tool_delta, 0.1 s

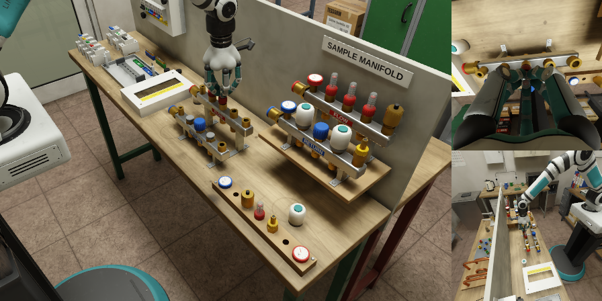R -20 581 903, 0 100 0, -39 0 -92, 15, tips 0 -16 147, 14 -5 146, 9 12 147, -9 13 146, -16 -6 146. Base. Camera 768, -1 68 74, 100 2 0

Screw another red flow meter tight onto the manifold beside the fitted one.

R501501500500500446507t500497499i503499500m502502500r498503500l497499499 B500500500
